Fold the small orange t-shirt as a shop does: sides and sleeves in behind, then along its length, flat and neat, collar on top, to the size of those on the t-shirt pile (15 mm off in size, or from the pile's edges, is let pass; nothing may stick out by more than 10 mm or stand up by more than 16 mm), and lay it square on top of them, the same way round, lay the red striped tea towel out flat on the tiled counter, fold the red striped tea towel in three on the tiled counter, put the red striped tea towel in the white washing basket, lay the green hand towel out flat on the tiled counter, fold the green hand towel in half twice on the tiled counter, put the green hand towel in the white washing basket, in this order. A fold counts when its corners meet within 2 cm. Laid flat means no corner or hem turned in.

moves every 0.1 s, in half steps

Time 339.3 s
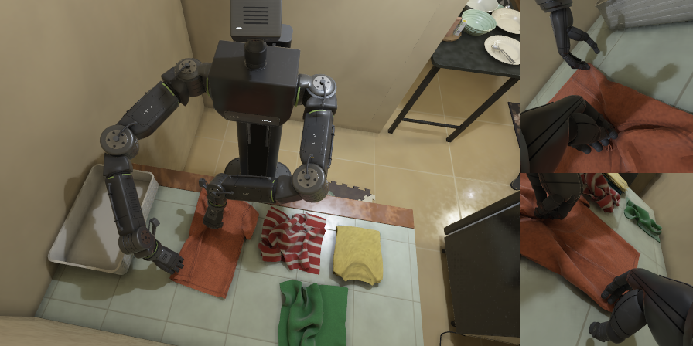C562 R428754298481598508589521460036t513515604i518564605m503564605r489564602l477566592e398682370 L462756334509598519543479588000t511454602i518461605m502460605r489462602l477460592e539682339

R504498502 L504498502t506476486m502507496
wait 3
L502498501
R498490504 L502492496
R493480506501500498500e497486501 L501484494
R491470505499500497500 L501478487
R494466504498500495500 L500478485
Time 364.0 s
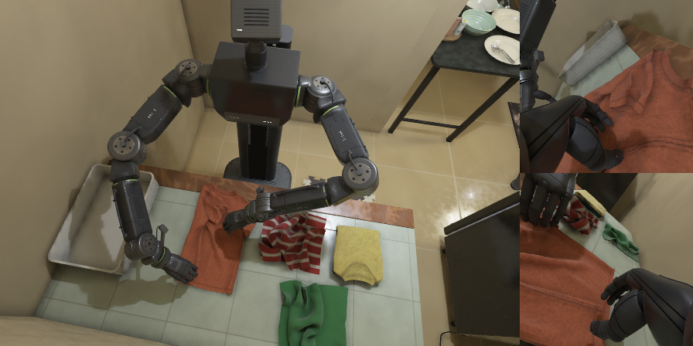C562 R444748289503600499591497459032t513517604i518561605m504562605r489562602l477564592e403685366 L483752330497600499599503513035t513485604i518436606m503437606r489437602l477436592e573676341

R537486490 L507486503500508500500
R540490489 L507488503500508500500t500499500i500501499m500500499
R537492490 L507488503500508500500
R530494491 Lt500499501
R519496497
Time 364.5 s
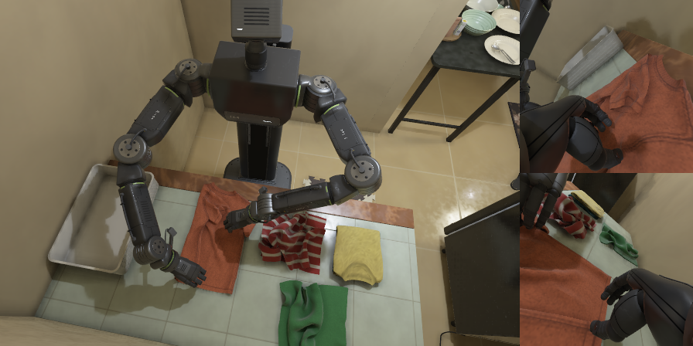C562 R452746287503600499591497459032t513517604i518561605m504562605r489562602l477564592e408684363 L484750330497600500600503507034t513484604i518437605m503437605r489437602l477436592e574674341

hold
L501498503
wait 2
L501498503
Re503502497 Le500502500
R499496502e501506498 Le502506501
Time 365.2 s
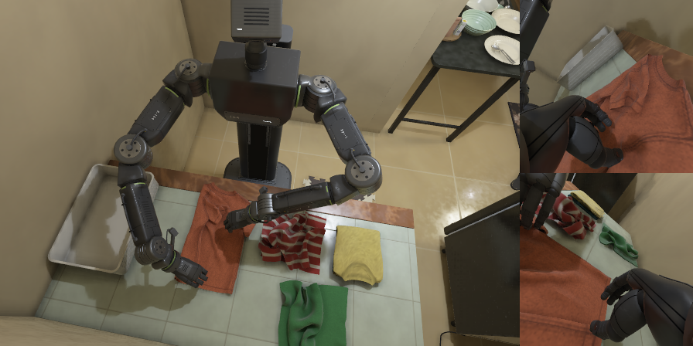C562 R452746287503600499591497459032t513517604i518561605m504562605r489562602l477564592e409684363 L484750330497600500600503507034t513484605i518437605m503437605r489437602l477436592e575673341

Re499512497 Le504510502
Re498516499 Le506516502
Re498520499 Le507520503
Re497522501 Le507522503
Re498524499 L500498504e507522503
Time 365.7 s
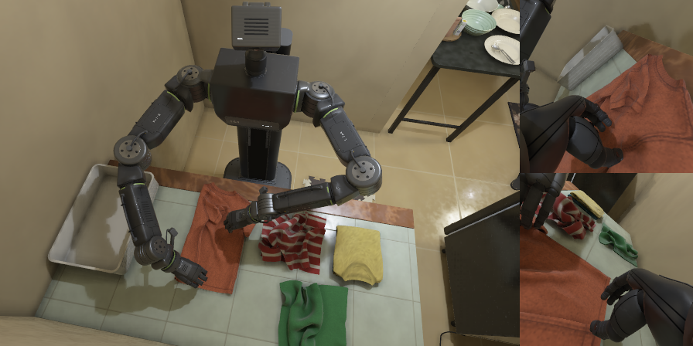C562 R452746286503600499591497459032t513517604i518561605m504562605r489562602l477564592e407687363 L484750330497600499600503507034t513484605i518437605m503437605r489437602l477436592e576676342

R501498503e498522499 Le507522505
Re498524499 Le507526505
Re498526499 Le507528505
R501500503e500524500 L501500503e507526505
Re501520498 Le501520503
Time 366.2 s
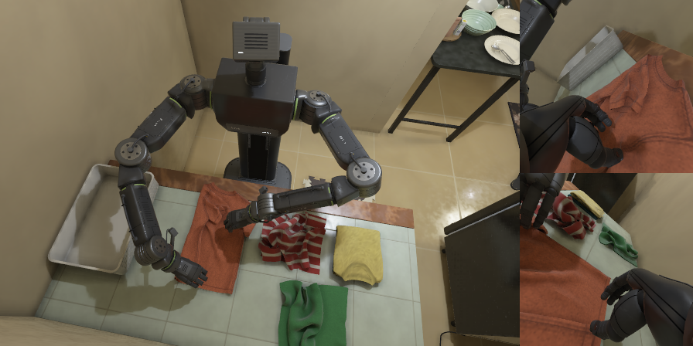C562 R452746286503600499591497459032t513517604i518561605m504562605r489562602l477564592e406692364 L484749330497600499600503507034t513484605i518437605m503437605r489437602l477436592e578681343

hold
hold
hold
R503500503
R515500500500498500500 L507494503500506500500
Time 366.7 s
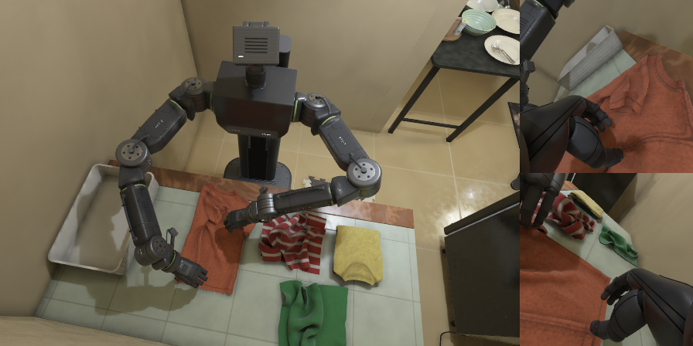C562 R453746286503600499591497459032t513517604i518561605m504562605r489562602l477564592e406693364 L484749330497600500600503507034t513484605i518437605m503437605r489437602l477436592e578682343

R530500496500496500500 L513490506500510500500
R543500490500494500500 L521486507500516500500
R552500490499492502500 L525486508500518500500
R559502488499492502500 L528488510500522500500
R561504489499492502500 L530492511500522500500
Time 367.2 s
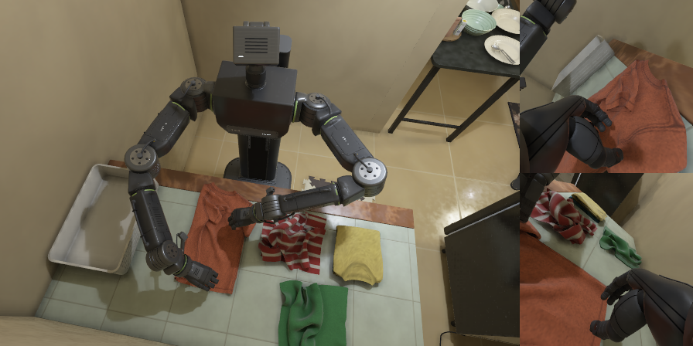C562 R462747284502600500593498464032t513517604i518561605m504562605r489562602l477564592e413694360 L489747331497600500600503494034t513484605i518437605m503437605r489437602l477436592e582684345

R561506489500490500500 L532496512500524500500
R561506489498490499500 L533500514500524500500
R559508490498490499500 L532508516502522501500
R555512493498490499500 L532512516502522501500
R550516495500490500500 L529518514500520500500
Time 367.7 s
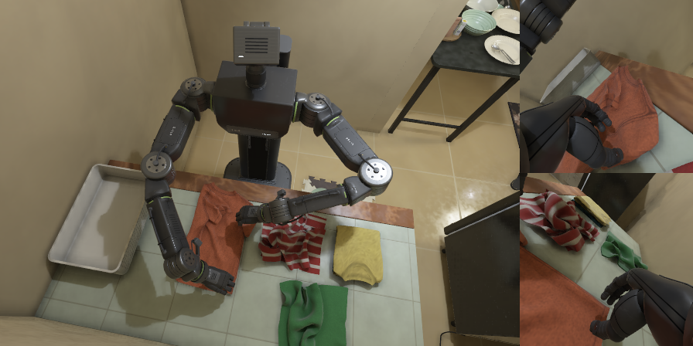C562 R475749281503600500596497471032t513517604i518561605m504562605r489562602l477564592e425697356 L496748334497600501597503478034t513484605i518437605m503437605r489437602l477436592e588688347

R541518496500492500500 L525518513500516500500
R527512498 L515514511500510500500
L508506508
hold
hold
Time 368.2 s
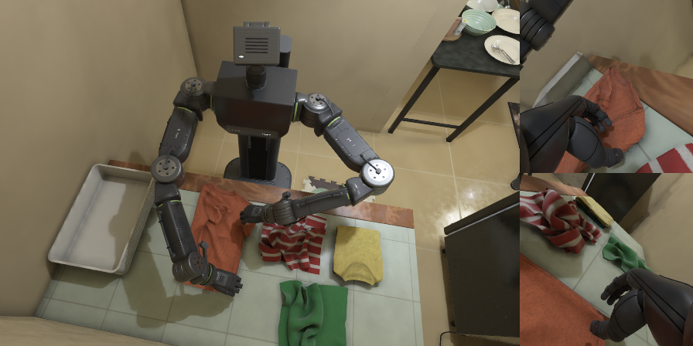C562 R479751280502600500596498473032t513517604i518561605m504562605r489562602l477564592e432699354 L499750335497600501596503472034t513484605i518437605m503437605r489437602l477436592e590691349

hold
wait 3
R498498506 L497498501
hold
hold
hold
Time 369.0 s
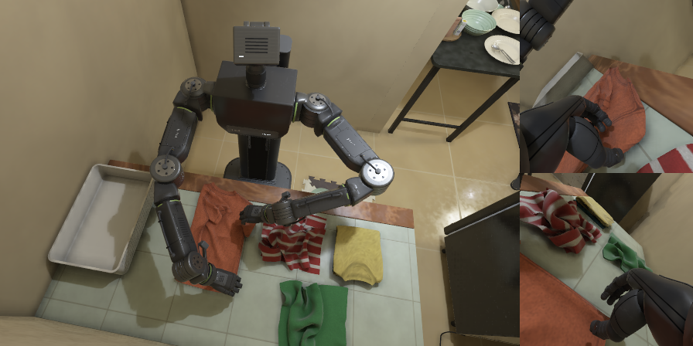C562 R479751280502600500596498473032t513517604i518561605m504562605r489562602l477564592e431699354 L498750335497600501596503472034t513484605i518437605m503437605r489437602l477436592e590691348

hold
R498500504t500503500i500499500r500498500l500498500 L501502503
R498506504t501511498i500496499m500498499 L501506503
R498510504t500503500i500499500m500499500 L501510503
R501512503t500509498i500496499m500497499 L501512503
R501512503t499495501i500501501m500499501 L501514503
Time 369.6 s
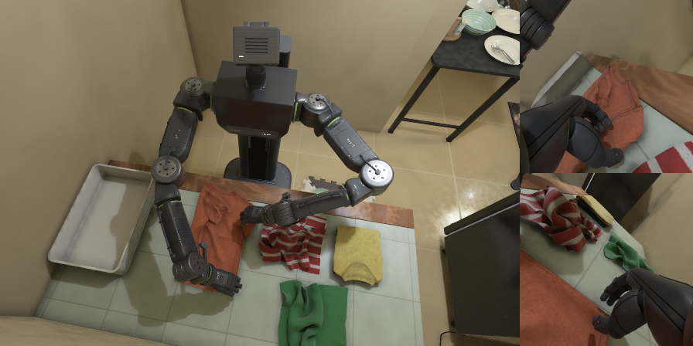C562 R479753280503600500596498473021t513525603i518558604m504560604r489560602l477562592e431700354 L499752335497600501596503472034t513484605i518437605m503437605r489437602l477436592e590692348

R501512503 L501514503
R499512502 L501514503
R499512502 L499512502499502497500
R498512504498498499500 L499514502
R500512504 L501514503e495502496
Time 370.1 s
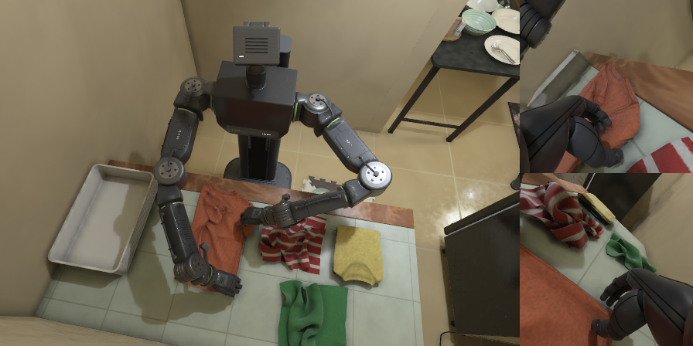C562 R479756280503600499596497474028t512519605i518560606m504560606r489560602l477562592e433702354 L499755335498600501596502471034t513484605i518437605m503437605r489437602l477436592e590693348

R498510504 L501514503500500500500e497504497
R501510503 L501512503e496502498
R501512503e517504496 L499512502
R501512503 L502512501
R499510502 L501512503
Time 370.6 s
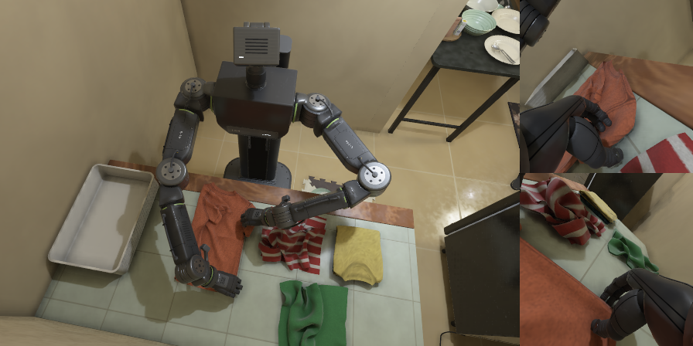C562 R479758280503600499597497474029t512519605i518560606m504560606r489560602l477562592e434703354 L499758335497600501596503472034t513484605i518437605m503437605r489437602l477436592e589693348

L501510503
R498498504 L499496502i499500500
Lm500500501
hold
hold
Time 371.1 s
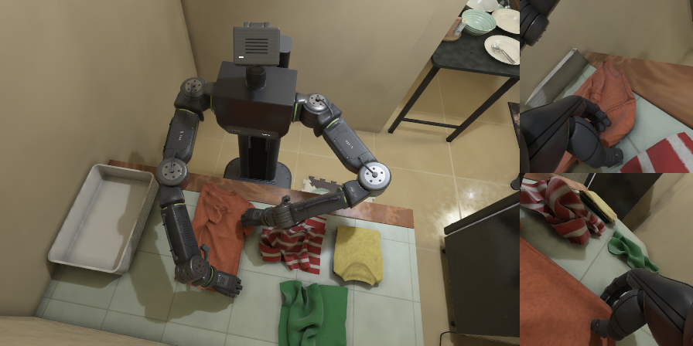C562 R479758280503600499597497474029t513519605i518560606m504560606r489560602l477562592e435703354 L499758335497600501596503472034t513484605i517437605m503437605r489437602l477436592e589694348

Li500500501
hold
Rt500505500i500494500m500494500r500495500l500495500 Lt500494500i500504500m500506500r500505500l500506500
R496498505 L497500503i500507500
R493498506t500505500i500493500m500494500r500495500l500495500 L494500504t500494500i500507500m500506500r500505500l500505500
R493500506t500505500i500493500m500494500r500495500l500495500 L492500503t500494500i500506500m500506500r500505500l500505500
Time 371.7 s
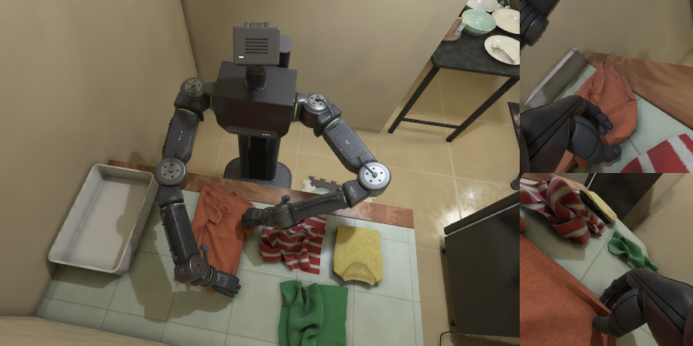C562 R479758280503600499597497474018t513523605i518554606m504554606r489555602l477557592e434702354 L499758335497600501596503472023t513478605i517443606m503443606r489442602l477441592e589694348

R493502506t500504500i500493500m500494500r500495500l500495500 L492500503i500507500m500506500r500505500l500505500
R493504506t500505500i500493500m500494500r500495500l500495500 L492502503t500495500i500507500m500506500r500505500l500505500
R493504506t500505500i500493500m500494500r500494500l500495500 L494504504t500494500i500507500m500506500r500505500l500505500
Rt500505500i500493499m500494499r500494500l500495500 L494504504t500494499i500508499m500506499r500505500l500505500
R496504505t500505500i500493498m500494499r500494500l500495500 L494504504t500494499i500508499m500506499r500505500l501505500
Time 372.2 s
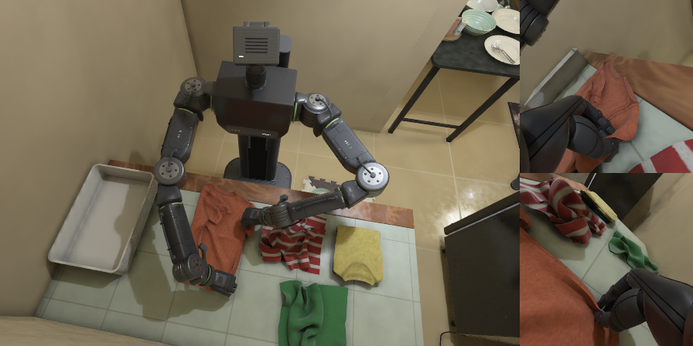C562 R477758280503600499597497474002t512529605i518544606m504545606r489546602l477548592e433703354 L497758336497600501596503472004t513470605i517454606m503453605r489451602l476450592e588694347

R494504504t500506500i500493498m500494500r500494500l500495500 L494504504t500494500i500507499m500505500r500505500l501505500
R494504504t500504499m500494499r500494500l500495500 L495504502i500507498m500505500r500505500l500505500
Rt501510497i499494498m500496498l500494500 Lt500498499i500506498m500505500r500505500l500505500
Rt503525490i497486494m501492495 L497502501i500503499m500506500r500505500l500505500
Rt505536481i496480490m501489493 Lt501487497i500504499m501502499r500506500l500505500
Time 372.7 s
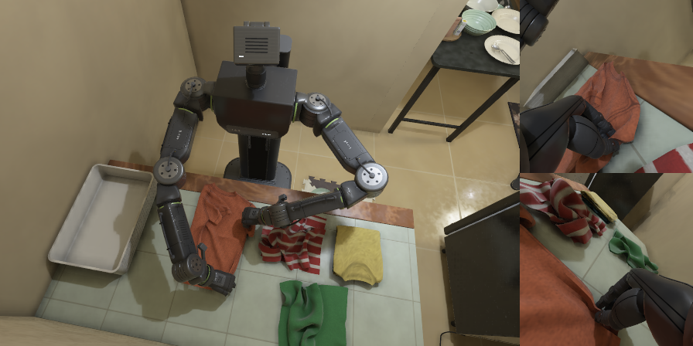C562 R477758281503600499597497474000t512530605i520542605m504544607r489539603l476540592e432703354 L497758336497600501596503472001t513473606i518458605m503459606r489458602l477458592e587694347

Rt506539477i496478488m501487492 Lt502472490i499510496m501504497
Lt505461480i498517491m501507494
Lt505458476i497521489m501510494
L499504502
hold
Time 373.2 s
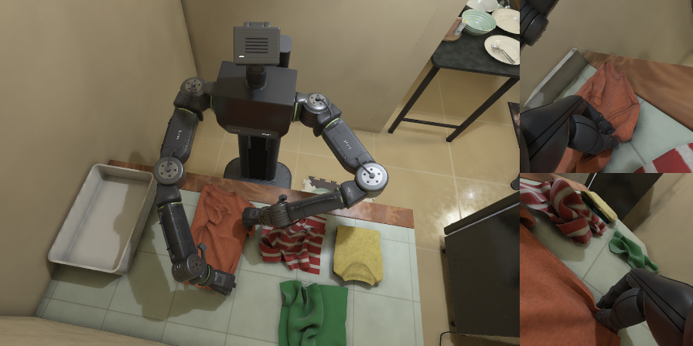C562 R477758281503600499597497474000t511531605i518542606m503544607r489539603l476540592e432703354 L497758336498600501596503472000t513468606i518456606m502459605r489462602l476460592e587694347

Rm501486493
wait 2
R497498503 L497496501499498497500
R497494503499500497500 L497488503
R495488502499500493500 L495478502500498496500
R495484502497500492500 L492472503498498495500
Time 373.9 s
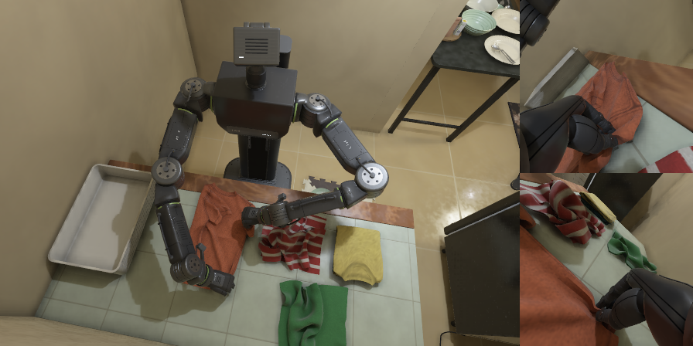C562 R477758280504600499596496474000t511532605i518542606m503542606r489539603l476540592e431703354 L496757336499600500596501472000t513468605i518456606m502459605r489462602l476460592e587692347

R494480504498500490500 L489470504499498493500
R492480503498502490500 L486470507499498493500
R490480502497502488500 L484470506497498492500
R488482503497502488500 L480472507498498490500
R483484504496500483500 L473472508497496488500
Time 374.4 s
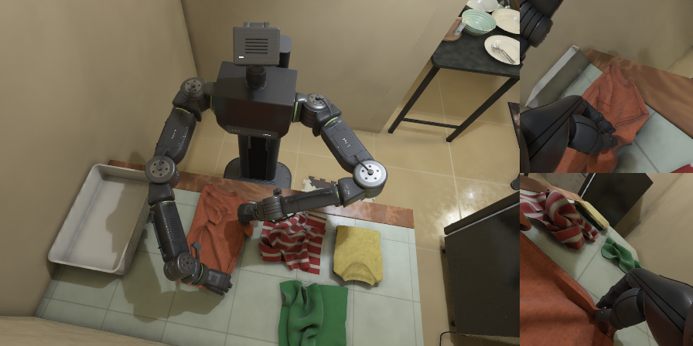C562 R475754280513599496595487473000t511532605i518542606m502542606r489539603l476540592e426702355 L493750336505600499596495474000t513468605i518456606m502459605r489462602l476460592e583687345

R480484507495500481500 L465472511496496483500
R475488507493502480500 L460474513494496482500e438456482
R473490508493502480500 L457480514495496481500e431454483
R473492506493502480500 L459486515495496481500e430462485
R475496507495502481500 L461494514495494481500
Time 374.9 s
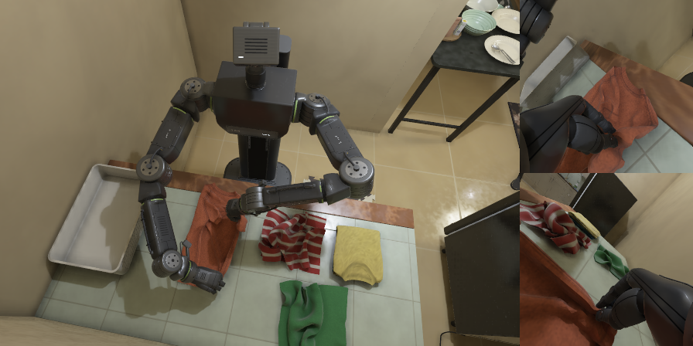C562 R471751280526596492593473474000t511532605i518542606m502542606r489539603l476540592e419705358 L486746338517598497596482477000t513468605i518456606m502459605r489462602l476460592e571678342

R478502506495500481500 L465502511495494481500
R481506505495500481500 L467510510494494482500i497523488
R482510506494500482500 L470514509494496482500
R483512504496502485500 L474516511494496482500
R485512504495500487500 L476518509496496483500
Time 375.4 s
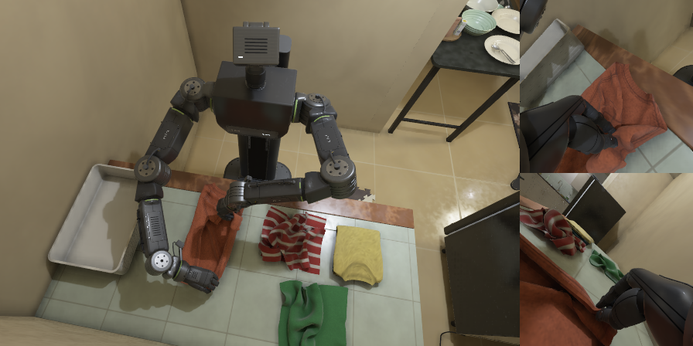C562 R466753281539591489588460474000t511532605i518542606m502542606r489539603l476540592e415711361 L479748340532594494593467482000t513467605i518456606m502459605r489462602l476460592e557675340

R487512505497500488500 L481520509497496488500
R491508505 L487514505497498492500
hold
R501500503499500497500
hold
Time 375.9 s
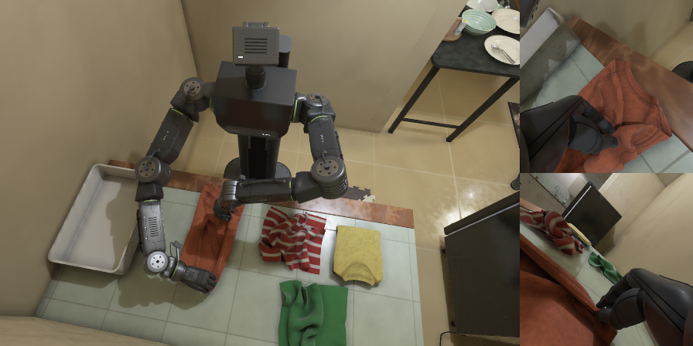C562 R465755281543589487586455475000t511532605i518542606m502542607r489539603l476540592e415713362 L477750341537593493591462484000t513467605i518456606m502459605r489462602l476460592e551675340

hold
L501500503
hold
hold
R503498503 L503500503
R505498504
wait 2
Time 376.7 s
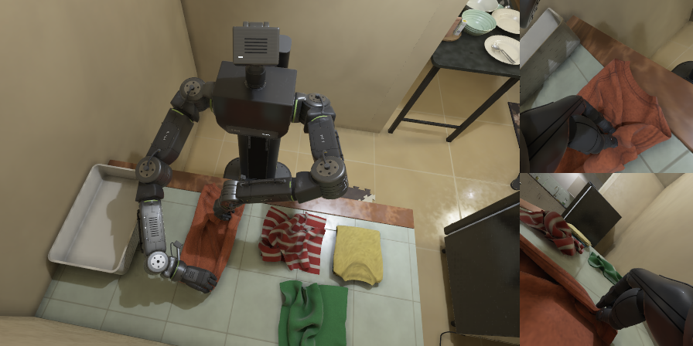C562 R465755281544589487586455475000t511532605i518542606m502542607r489539603l476540592e415714362 L477751341537593493591463483000t513467605i518456606m502459605r489462602l476460592e551675340

R501498503
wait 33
R500498504 L498500504501500498500
R498500504499502497500 L494502504500500496500
R494500504 L489504504499500493500
R491500505498502495500 L487506505499500493500
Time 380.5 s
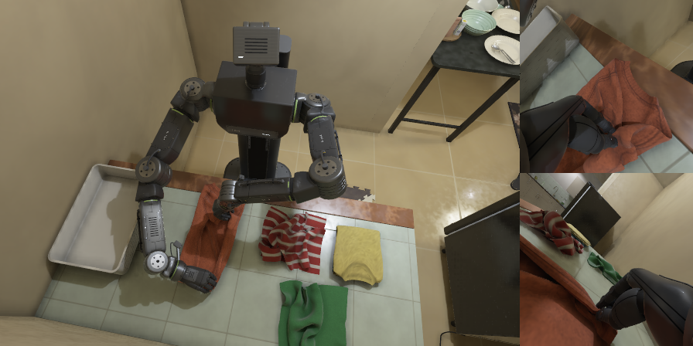C562 R465755281544589487585454475000t511532605i518542606m502542607r489539603l476540592e415714362 L476751341539592493590461484000t512467605i518456606m502459605r489462602l476460592e549675340

R491500505498502495500 L486506507499500493500
R491502505498502495500 L486506507499498493500
R491502505498504495500 L486506507499500493500
L486506507499500493500
R494500504500502496500 L486504507499500493500e468498504
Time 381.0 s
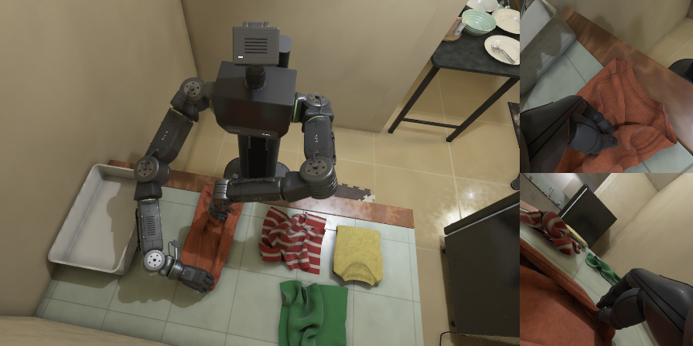C562 R463755281547587485583450474000t511532605i518542606m502542607r489539603l476540592e413716364 L473752342544590493588456484000t512467605i518456606m502459605r489462602l476460592e543675340

R496500505499502497500e503514503 L489504506499500493500
R497500503499502497500
R498500504
hold
hold
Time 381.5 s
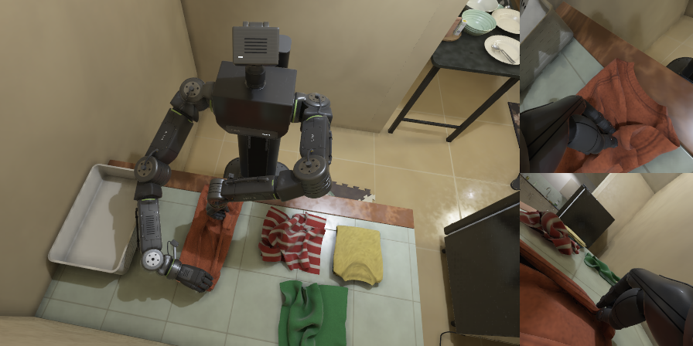C562 R462755281549586484581449473000t511532605i518542606m502542607r489539603l476540592e412718365 L472753343547588492587453484000t513467605i518456606m502459605r489462602l476460592e540675340

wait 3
L502498501
hold
hold
Lt505465480i498520490m502507496r500498500l500498500
Lt502483492i499505497m502498499r500493500l498491501
Lt501506498i500489499m501487500r499481501l499482501
Lt500515499i500484500m501485500r499481500l500482500
Lt500518500i500484499m501483500r501486500
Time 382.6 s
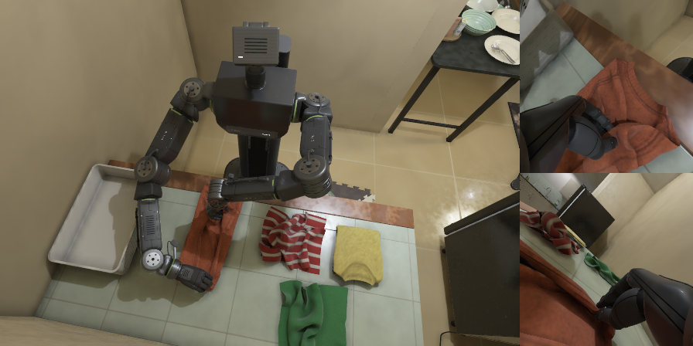C562 R462755281549586484581449473000t511532605i518542606m502542607r489539603l476540592e412718365 L472753342547588492587453484011t513472604i518447605m503448605r489446603l475444593e540675340

Lt500512501i500491500m501491501r501493499l501493499
Lt500504501i500498500l501496499
hold
Lt500499500m500501500
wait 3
L501498503
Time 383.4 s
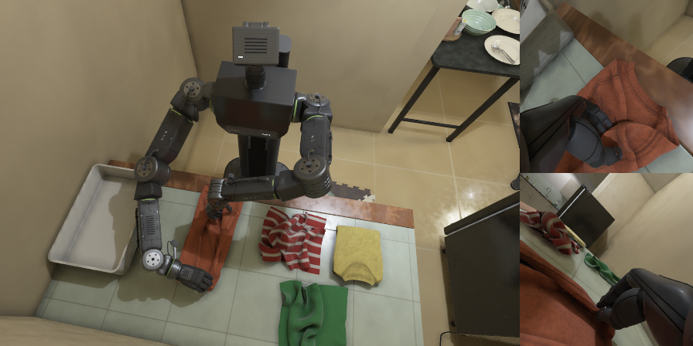C562 R462755281549586484581449473000t511532605i518542606m502542607r489539603l476540592e412718365 L472753342547588492587453484030t513482605i518439606m503439605r490439602l477437591e540675340

L491498505
L480496507497500501500
L473494508
L475492509498500504500
L480490507501500509500
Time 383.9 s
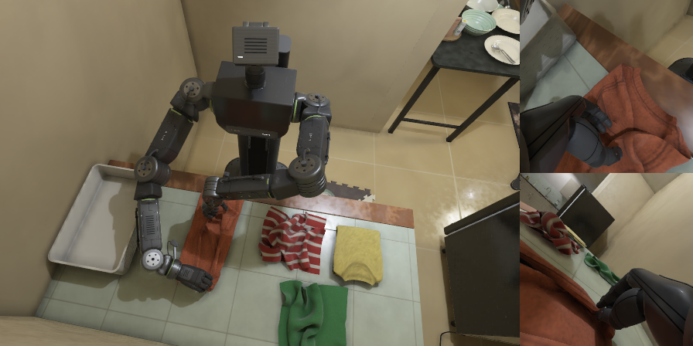C562 R462755281549586484581449473000t511532605i518542606m502542607r489539603l476540592e412718365 L467752344546589492587453485030t513482605i518439606m503439605r490439602l477437591e536675341

L487486505503500514500
L492482503502500516500
L497480503502500516500
L497480503503500514500
L499482502502500512500
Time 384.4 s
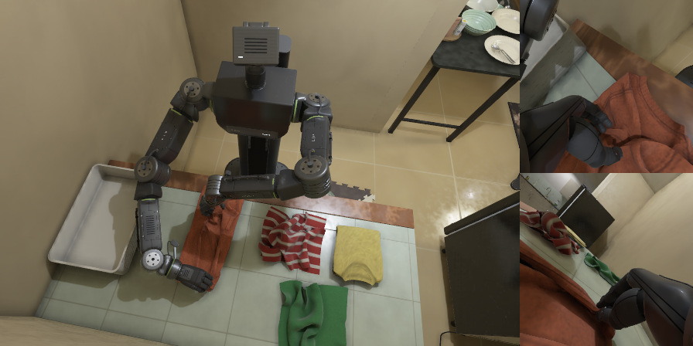C562 R462755281549586484581449473000t511533605i518542606m502542607r489539603l476540592e412718365 L465749344537593493591463484030t513482605i518439606m503439605r490439602l477437591e540675340

L501488503501500507500
hold
L502496501
hold
hold
hold
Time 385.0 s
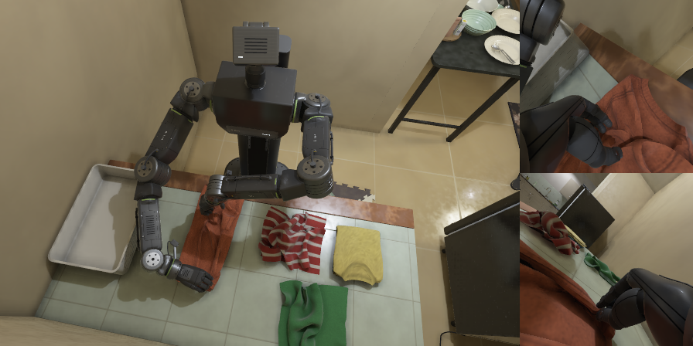C562 R462755281549586484581449473000t511533605i518542606m502542607r489539603l476540592e412718365 L465748344534594493592465484030t513482605i518439606m503439605r490439602l477437591e542675340

L513486501502500510500t500503500i500497500m500497500r500497500l500497500
L524474499504500517500
L538464499505500524500e577496498
L545462497505500528500e591500502
L552466496506500533500e602512505
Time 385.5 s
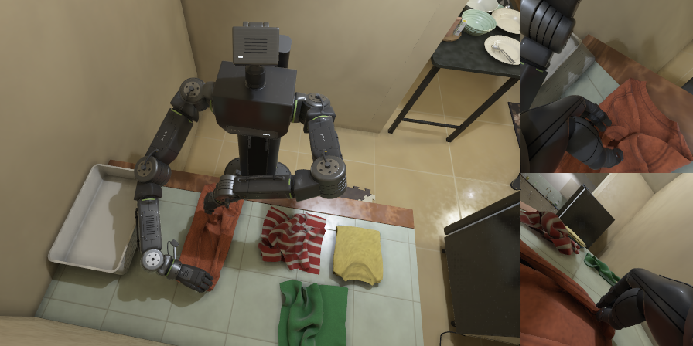C562 R462755281549586484581449473000t511533605i518542606m502542607r489539603l476540592e412718365 L469743343522597496596477483036t513485605i518436606m503436605r489436602l477434591e553674340

L556474496507500535500e612526509
L563482494508500536500
L568486494508500536500
L570490493508500536500
L572492494507500535500
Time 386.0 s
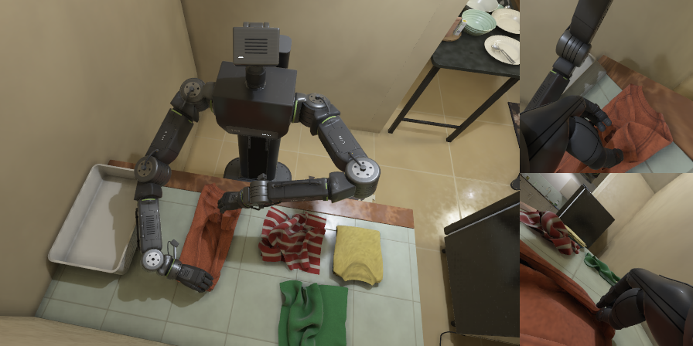C562 R462755281549586484582449473000t511533605i518542606m502542607r489539603l476540592e412718365 L481739342496600501598504482036t513485605i518436606m503436605r489436602l477434591e578682343

L571494496507500535500
L570496495506500533500
L565498495505500528500
L556500496505500524500e566542548
L538500499504500517500
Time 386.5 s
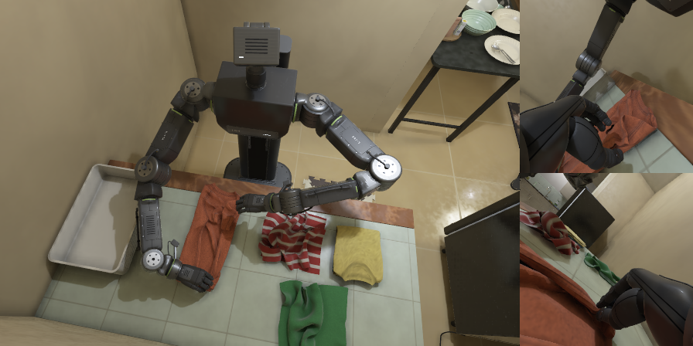C562 R462755281549586484582449473000t511533605i518542606m502542607r489539603l476540592e412718365 L495738341473596504595528483036t513485605i518436606m503436605r489436602l477434591e599694354

hold
hold
hold
hold
hold
hold
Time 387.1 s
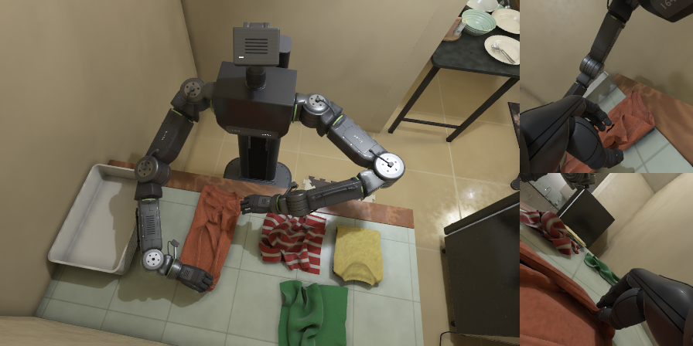C562 R462755281549586484582449473000t511533605i518542606m502542607r489539603l476540592e412718365 L497738341469595505593532483036t513485605i518436606m503436605r489436602l477434591e601695357

hold
hold
L497500503
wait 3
L494506499501500503500t500498500i500503500m500502500r500502500l500503500
L488514497501502507500t500493499i500504499
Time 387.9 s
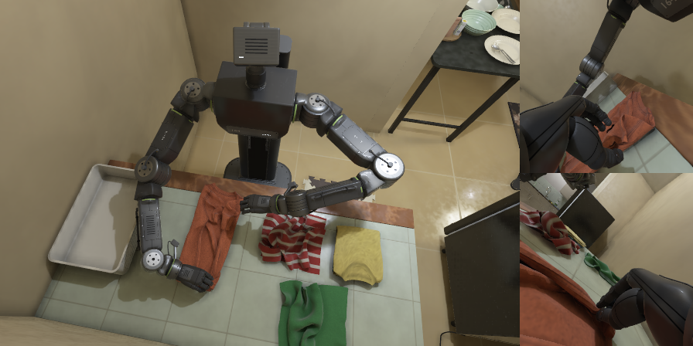C562 R462755281549586484582449473000t511533605i518542606m502542607r489539603l476540592e412718365 L496738341469595505593532483035t513485605i518437606m503437605r489436602l477435591e601695356

L482524497503502512500t500498500i500502500m500502500
L478528495504504517500r500501500
L476534496504504517500
L473536497503502519500
L472538499503502519500
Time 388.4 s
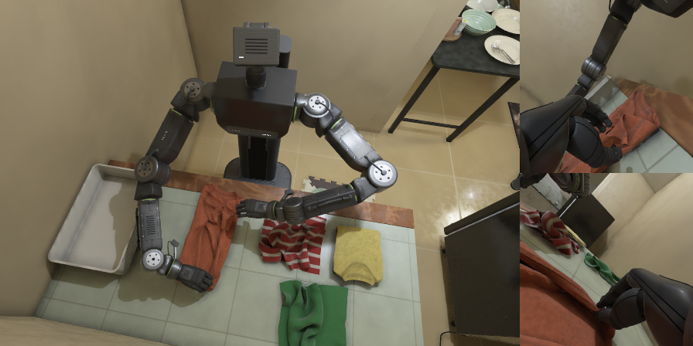C562 R462755281549586484582449473000t511533605i518542606m502542607r489539603l476540592e412718365 L492743339460591509589541482031t513482605i518439606m503439605r490438602l477437591e598704355

L471538501503502519500
L473538502
L472536503
L476534505
L478528506e479512489
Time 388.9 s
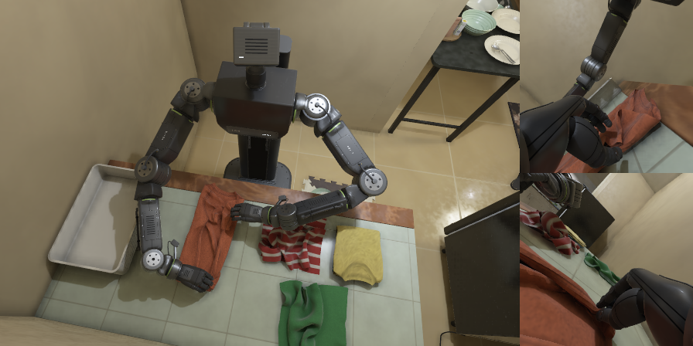C562 R462755281548586484582449473000t511533605i518542606m502542607r489539603l476540592e412718365 L486751339452587511585549482031t512482605i518439606m503439605r490438602l477437591e594713354

L487518505
L492508503
hold
hold
hold
L499498502t500495500i500506500m500505500r500505500l500506500
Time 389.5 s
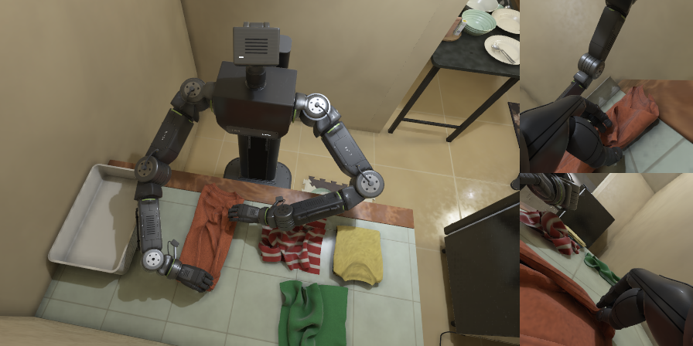C562 R462755281549586484582449473000t511533605i518542606m502542607r489539603l476540592e412718365 L484755340452587511585549482031t512482605i518439606m503439605r490438602l477437591e592714353

L497496503
L494494504t500495500i500506500m500505500r500505500l500506500
L492494503499500502500t500495500i500506500m500505500r500505500l500505500
L492494503t500496500i500506500m500505500r500505500l500505500
L492494503t500495500i500507500m500506500r500505500l500505500
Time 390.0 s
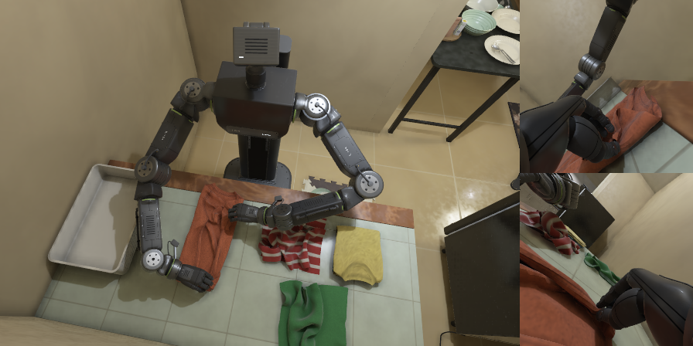C562 R462755281549586484582449473000t511533605i518542606m502542607r489539603l476540592e412718365 L482754340451587510585550482014t513475605i518448606m503447606r490446602l476446591e592714353

L491494505t500495500i500507500m500506500r500505500l501505500
L491494505t500495500i500507500m500506500r500505500l501505500
L491494505t500495500i500507499m500506500r500505500l500504500
L492494503t500494500i500507498m500506500r500505500l500504500
Lt500494499i500506498m500506499r500505500l500504500
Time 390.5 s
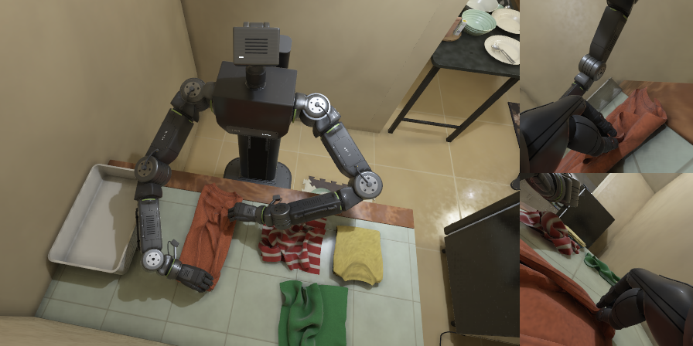C562 R462755281549586484582449473000t511533605i518542606m502542607r489539603l476540592e412718365 L481753340451587510585550482000t513469605i518457606m503456606r489454602l477453591e590713352

Lt500492499m500506499r500505500l500505500
Lr500505500l500505500
Lt502485495i498508497m500503498r500505500
Lt503474489i497514494m501506497
Lt505467483i497518491m501508496
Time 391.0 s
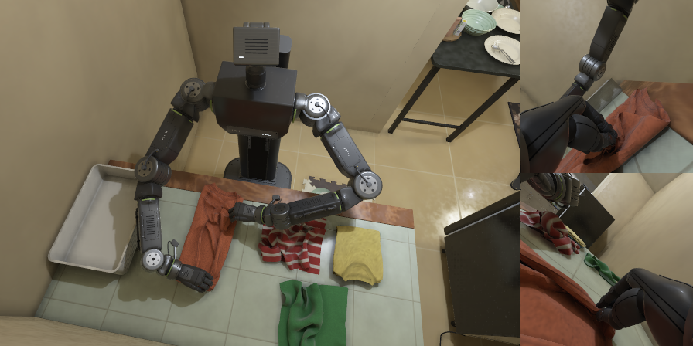C562 R462755281549586484582449473000t511533605i518542606m502542607r489539603l476540592e412718365 L480752340451587510585550482000t511462604i519461604m504460606r489462602l477460592e590713351

Lt505471484
Lm501510494
hold
hold
L494492504499500493500t506476486m503509495
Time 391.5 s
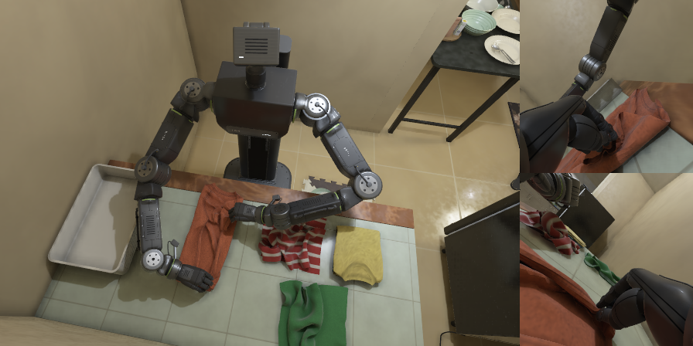C562 R462755281549586484582449473000t511533605i518542606m502542607r489539603l476540592e412718365 L480752340451587510585550482000t511458603i518462604m502460605r489462602l477460592e590713351

L487486505497500488500
L482478507495500481500
L479474508495498476500
L479472508496498474500
L479472508494498473500e452410469
